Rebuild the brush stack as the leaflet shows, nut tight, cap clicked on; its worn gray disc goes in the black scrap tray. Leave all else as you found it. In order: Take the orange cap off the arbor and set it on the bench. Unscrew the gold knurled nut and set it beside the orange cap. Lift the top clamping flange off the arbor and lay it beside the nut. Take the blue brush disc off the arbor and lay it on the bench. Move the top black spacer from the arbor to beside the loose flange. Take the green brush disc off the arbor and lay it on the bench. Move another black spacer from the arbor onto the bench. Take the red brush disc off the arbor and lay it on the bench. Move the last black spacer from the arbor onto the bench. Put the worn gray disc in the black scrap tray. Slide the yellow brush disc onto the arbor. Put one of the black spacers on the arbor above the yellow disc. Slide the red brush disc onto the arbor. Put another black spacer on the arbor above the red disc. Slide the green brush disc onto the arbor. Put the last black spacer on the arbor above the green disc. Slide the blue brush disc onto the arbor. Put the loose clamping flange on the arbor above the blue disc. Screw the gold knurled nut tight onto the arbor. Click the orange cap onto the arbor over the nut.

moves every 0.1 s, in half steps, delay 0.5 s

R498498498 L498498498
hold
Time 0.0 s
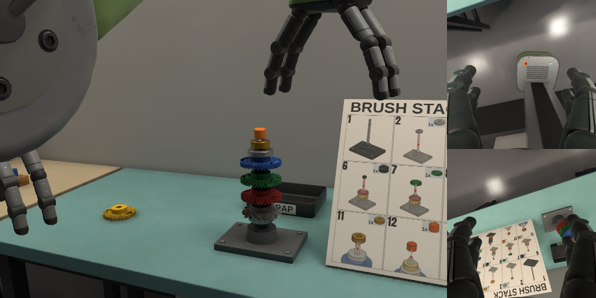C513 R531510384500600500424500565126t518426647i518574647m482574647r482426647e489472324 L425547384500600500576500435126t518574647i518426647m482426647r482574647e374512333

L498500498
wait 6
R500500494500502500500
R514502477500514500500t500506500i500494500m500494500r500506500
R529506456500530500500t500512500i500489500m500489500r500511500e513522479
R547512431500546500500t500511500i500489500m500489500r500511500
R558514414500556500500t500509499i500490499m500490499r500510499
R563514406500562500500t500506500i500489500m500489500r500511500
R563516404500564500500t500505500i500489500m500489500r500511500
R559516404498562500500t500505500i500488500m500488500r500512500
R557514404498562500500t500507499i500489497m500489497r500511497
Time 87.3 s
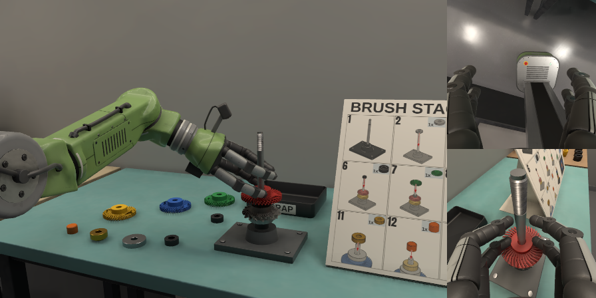C513 R515556435586550498497500400023t518481646i518520646m482523647r482477647e431529366 L332547414500600500599500489126t518574647i518426647m482426647r482574647e320512343

R498480498
R498456498
R500436498
R498430498
R498426498
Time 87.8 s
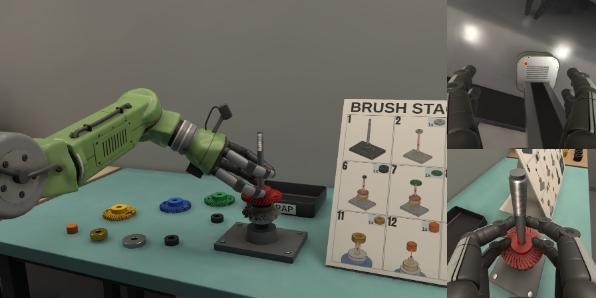C513 R515556435587550498497500400009t518486644i518511643m482522646r482477646e431530366 L333547414500600500599500489126t518574647i518426647m482426647r482574647e320512343

R498426498
R500426498
R498426500
R492426501
R479434509
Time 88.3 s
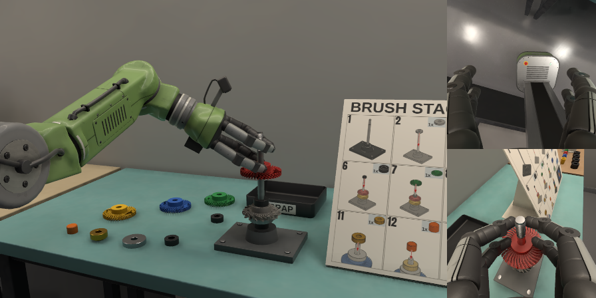C513 R515540435586550498498500400009t518486644i518511643m482522646r482477646e431526367 L333547414500600500599500489126t518574647i518426647m482426647r482574647e320512343

R450466523500498500500
R425502535500496500500
R419532539
R423552537500498500500
R429564535500496500500
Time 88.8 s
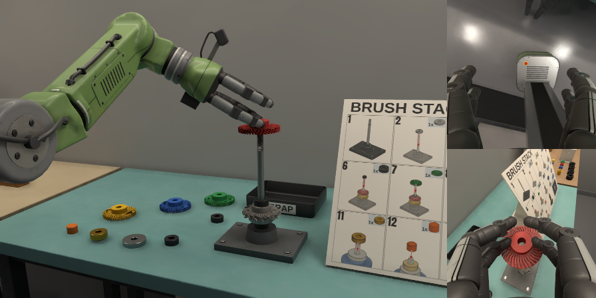C513 R513521436586550498498500400009t518486644i518511643m482522646r482477646e432520371 L333547414500600500599500489126t518574647i518426647m482426647r482574647e320512343

R434570532500496500500
R436570530500496500500
R436570530500496500500
R436570530500496500500
R436572530
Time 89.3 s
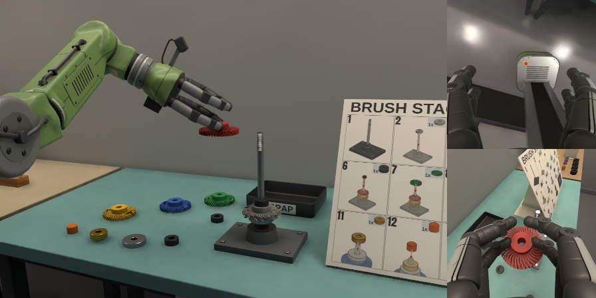C513 R495528445587550500500500400009t518486644i518511643m482522646r482477646e427520373 L333547414500600500599500489126t518574647i518426647m482426647r482574647e320512343

R442572528500496502500
R450570523
R463570515
R473568510502498500500
R481564507
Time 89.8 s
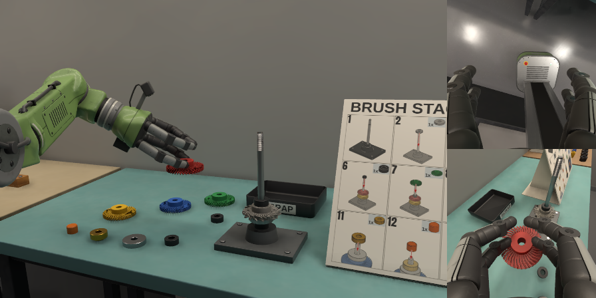C513 R475550455587549503503499400009t518486644i518511643m482522646r482477646e419525376 L333547414500600500599500489126t518574647i518426647m482426647r482574647e320512343

R490560503i500501500
R496554500500498502500t500496501i500505501m500493498r500507498
R498544498t500488502i500514503m500502500r500498500
R500522498t500484502i500518503m500509500r500492500
R500506498t500487502i500515503m500509501r500491501
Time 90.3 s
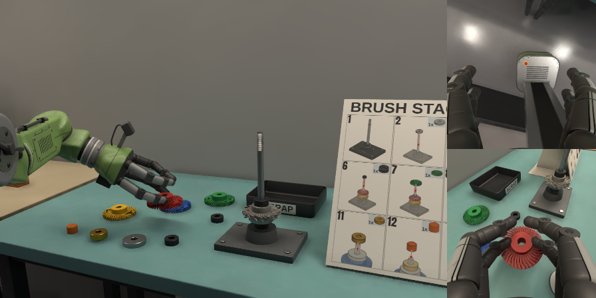C513 R466568460587549504505500400009t518486644i518511643m482522646r482477646e416526380 L333547414500600500599500489126t518574647i518426647m482426647r482574647e320512343

Ri500509501m500508500r500491500
Rm500504500r500493500
R498496498t500499500m500503500r500494500
R496478496r500496501
R497456490m500500501r500499500
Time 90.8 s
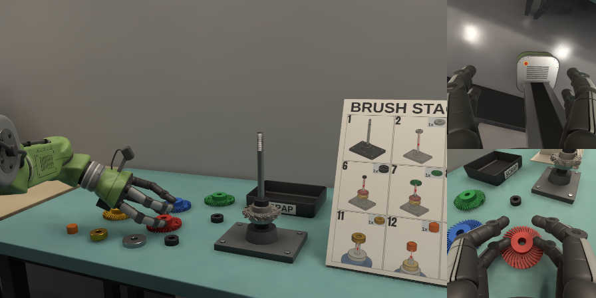C513 R465579460587550505506500400040t518471646i518528646m482528646r482472646e416527383 L333547414500600500599500489126t518574647i518426647m482426647r482574647e320512343

R520446473500502500500m500499500r500502500
R547446457500504500500r500503500
R570452449500506500500r500503500
R580460447500506498500
R582464448500506498500
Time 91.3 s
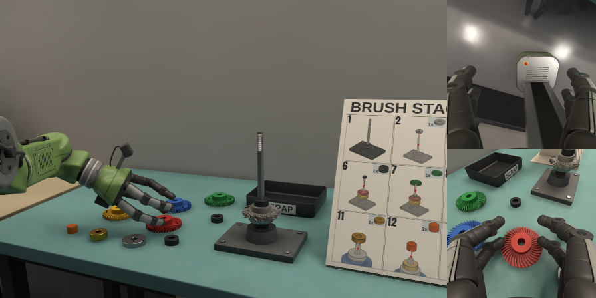C513 R464576460586550505506500400047t518468647i518531646m482533646r482465647e416527382 L333547414500600500599500489126t518574647i518426647m482426647r482574647e320512343

R580464447500508498500t500503500i500497500m500497500r500502500
R580464449500506498500r500502500
R578468451500506498500t500506499i500492499m500492499r500508499
R575482461t500501500i500499500m500499500r500501500
R570498475t500505499i500495499m500495499r500505499
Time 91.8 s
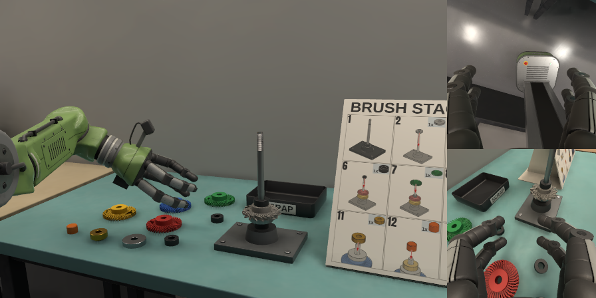C513 R480563448586550502503500400047t518468647i518531646m482532646r482468646e420530371 L333547414500600500599500489126t518574647i518426647m482426647r482574647e320512343

R561512486500502500500t500499500i500501500m500501500r500500501
R553520494t500502500i500498500m500498500r500502500
R546520497t500507501i500494501m500494501r500506501
R538516497t500511500i500489501m500489501r500511500
R520508497t500502499i500497499m500497499r500504499
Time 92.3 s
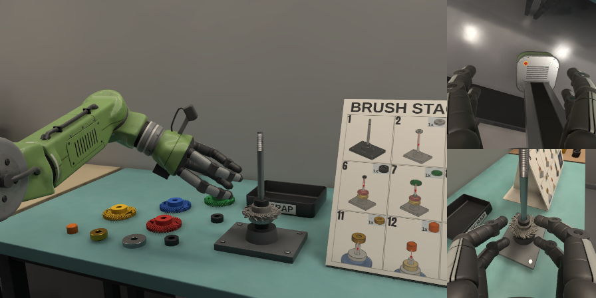C513 R502556436587550498498500400038t518473647i518526646m482527646r482473646e426530363 L333547414500600500599500489126t518574647i518426647m482426647r482574647e320512343

Rt500506498i500491497m500491497r500510497
Rt500508497i500488495m500487495r500514495
Rr500514496
Ri500493498
Rm500488496
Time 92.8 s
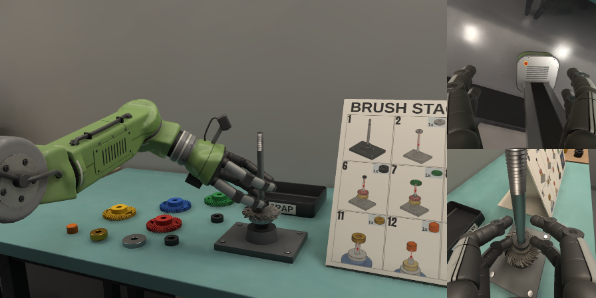C513 R515561435586550497497500400021t518482647i518519647m482519647r482480647e430531365 L333547414500600500599500489126t518574647i518426647m482426647r482574647e320512343

Ri500499500
hold
hold
hold
hold
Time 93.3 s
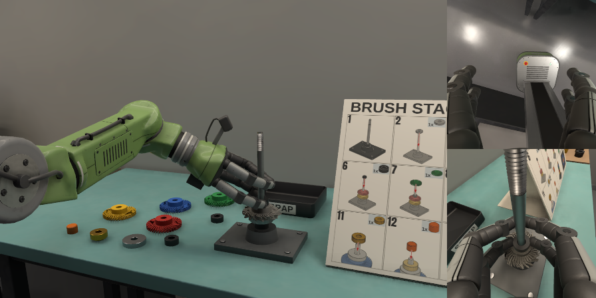C513 R515561435586550498497500400001t518490644i518507642m482518646r482481646e431531365 L333547414500600500599500489126t518574647i518426647m482426647r482574647e320512343

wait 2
R498476498
R498452498
R498436498
R498432498
R498430498
R498428498
R498428498r500514495
R498430498
R498428498
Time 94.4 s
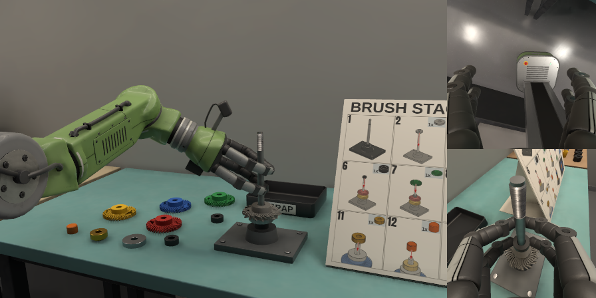C513 R515553435586550498498500400001t518490643i518506642m482518646r482481646e431529365 L333547414500600500599500489126t518574647i518426647m482426647r482574647e320512343

R494432502
R473444510
R449464519
R434504524
R434544526
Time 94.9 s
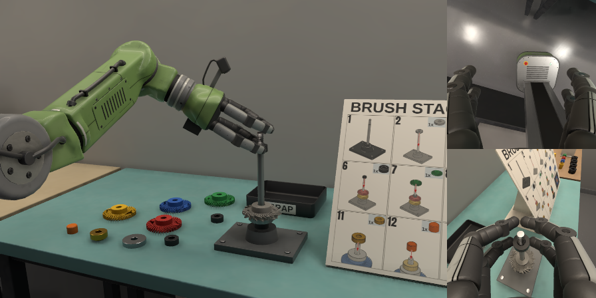C513 R515534435586550498498500400001t518490643i518506642m482518646r482481646e432524368 L333547414500600500599500489126t518574647i518426647m482426647r482574647e320512343

R444572520
R459586515
R469592510
R471594508500500500500
R471594508
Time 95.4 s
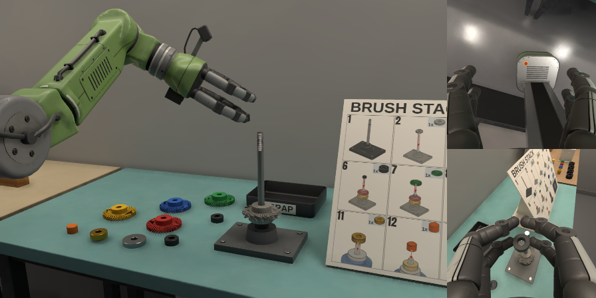C513 R505523439586550498498500400000t518490643i518506642m482518646r482481646e430520372 L333547414500600500599500489126t518574647i518426647m482426647r482574647e320512343

R473592508
R473590508
R475588508
R484580505
R490570501r500513495
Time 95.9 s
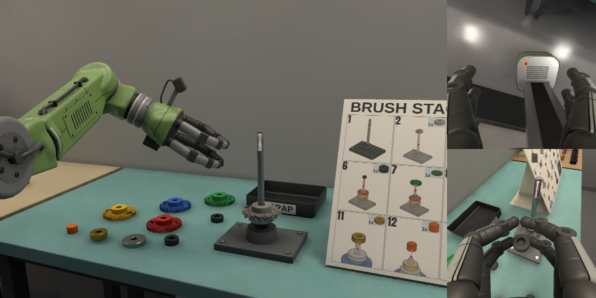C513 R494547443587550497497500400000t518490643i518506642m482518646r482481646e425526370 L333547414500600500599500489126t518574647i518426647m482426647r482574647e320512343

R494556500t500496501i500505502m500493498r500508497
R498542498t500488503i500514504m500502500r500499500
R500522496t500484503i500520504m500508501r500492500
R500504498m500509501r500491501
Rm500508500r500492500
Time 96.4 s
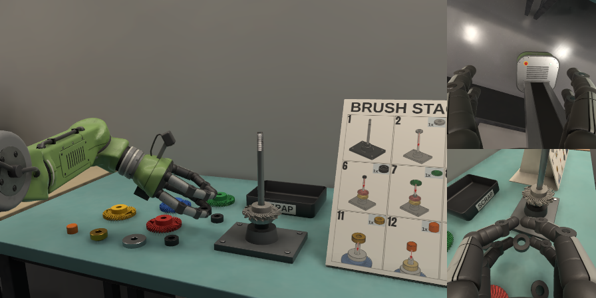C513 R488571446587550497497500400000t518490643i518506642m482518646r482481646e423531372 L333547414500600500599500489126t518574647i518426647m482426647r482574647e320512343

Rm500504500
R498496498t500498500i500503500m500502500r500496500
R494476496t500495500i500505500m500504500r500495500
R492454493r500497500
R509436483
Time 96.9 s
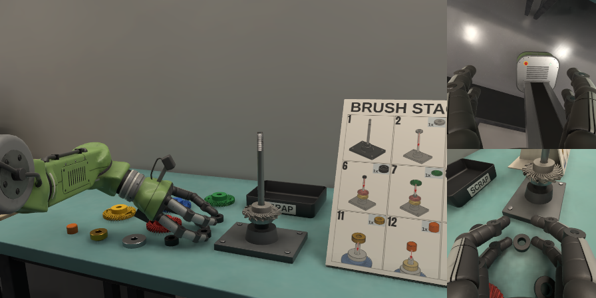C513 R487581446587550497497500400033t518475647i518524646m482524647r482476646e423532373 L333547414500600500599500489126t518574647i518426647m482426647r482574647e320512343

R530430470m500501500
R549430461
R561438460
R566460466
R568486477
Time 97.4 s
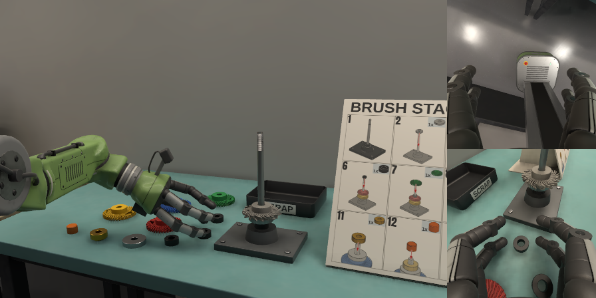C513 R486576445586550498497500400045t518469647i518530646m482531647r482469646e423532371 L333547414500600500599500489126t518574647i518426647m482426647r482574647e320512343

R561506488
R552516496t500503500i500498500m500497500r500503500
R544518497t500509500i500492500m500492500r500508500
R538516497t500512500i500488500m500488500r500512500
R520508495t500512500i500488500m500488500r500512500
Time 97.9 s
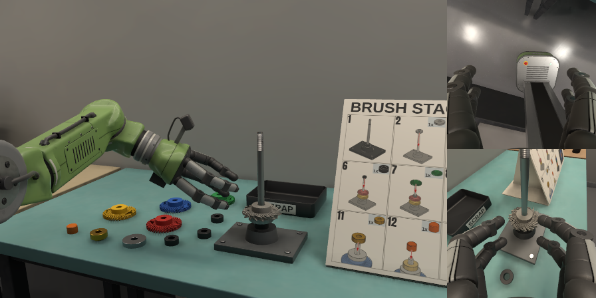C513 R502560436586551498497500400047t518468647i518531646m482532647r482468646e427531363 L333547414500600500599500489126t518574647i518426647m482426647r482574647e320512343

R504502496t500505500i500490500m500493500r500510500
Rt500505500i500495500m500500499r500499500
R500502498t500502499i500499499m500495498r500505498
Rt500505498i500495498m500490497r500510497
Rt500507497i500491496m500485495r500515495
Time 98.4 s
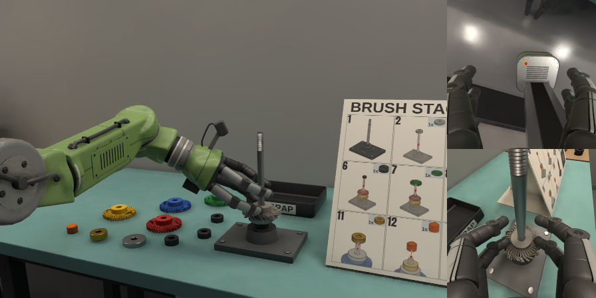C513 R515564435587550497497500400028t518479647i518523647m482523647r482476647e430531366 L333547414500600500599500489126t518574647i518426647m482426647r482574647e320512343

Rt500507497i500490496m500484495r500516495
Rr500516495
R500494498i500497499
R500476498
R500452498
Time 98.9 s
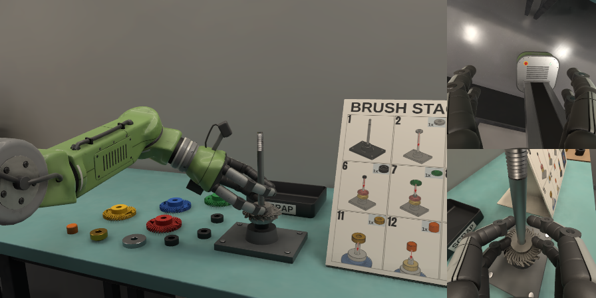C513 R515564435587550498497500400009t518488645i518512644m482522647r482477647e430531365 L333547414500600500599500489126t518574647i518426647m482426647r482574647e320512343

R498438498
R498430498
R500428498
R500430498
R500430500
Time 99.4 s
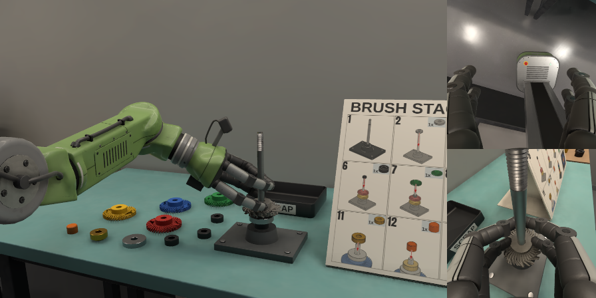C513 R515559435586550498497500400000t518492643i518507642m482521646r482477647e430530365 L333547414500600500599500489126t518574647i518426647m482426647r482574647e320512343

R500430500
R500430498
R500430498
R500430500500500500500
R503436510500496500500
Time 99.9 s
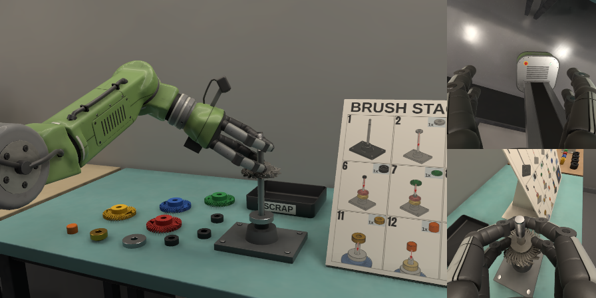C513 R515542435587550498497500400000t518492643i518507642m482521646r482477647e431527366 L333547414500600500599500489126t518574647i518426647m482426647r482574647e320512343

R513456537500486500500
R526476564500474500500
R531500578500468500500
R532518582500466500500
R530532582502466500500
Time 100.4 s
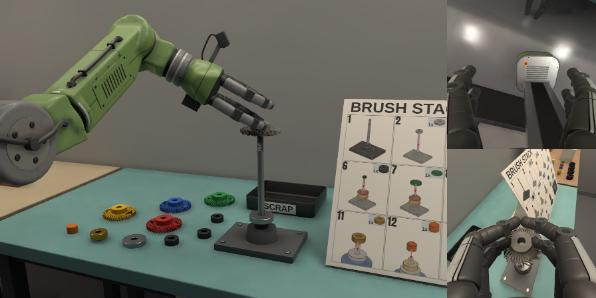C513 R515522436586550499499500400000t518492643i518507642m482521646r482477647e433520371 L333547414500600500599500489126t518574647i518426647m482426647r482574647e320512343

R529544578502466500500
R527552572502468498500
R527558570502470498500
R525562568502470500500
R524564566502470500500
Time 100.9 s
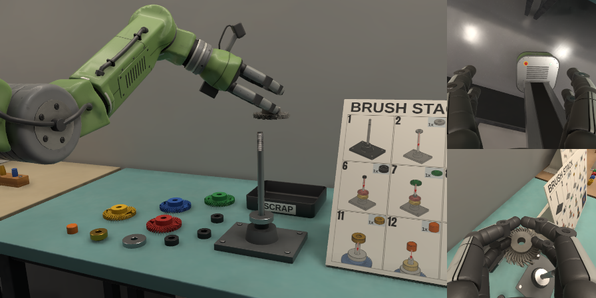C513 R523522455584551519522499403000t518492643i518507642m482521646r482477647e438517378 L333547414500600500599500489126t518574647i518426647m482426647r482574647e320512343

R524564564504472500500
R520564558504474500500
R513564539502480500500
R506560522502488500500
R501552508
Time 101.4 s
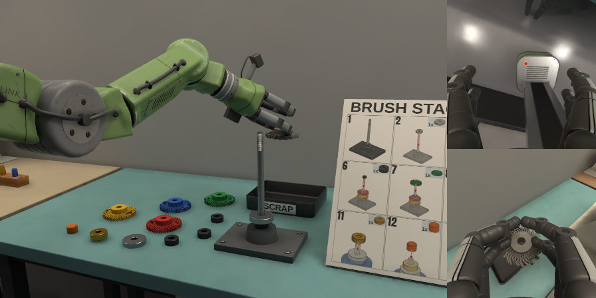C513 R531539478575550543550499413000t518492643i518507642m482521646r482477647e446516385 L333547414500600500599500489126t518574647i518426647m482426647r482574647e320512343

R496540500
R496520498500498502500
R496504498
hold
hold
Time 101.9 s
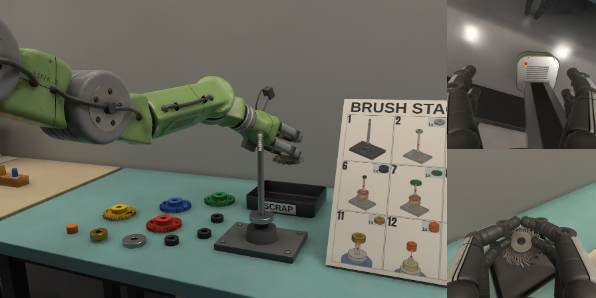C513 R535554489569550553562499421000t518492643i518507642m482521646r482477647e451514389 L333547414500600500599500489126t518574647i518426647m482426647r482574647e320512343

R498498498
R498502498e500502502 L498504498e500502502
R498514498e500514502 L498516498e500514502
R498528498e500526502 L498530498e500530502
R498540498e500532502 L498542498e500542502
R498538498e500534502 L498542498e500542502
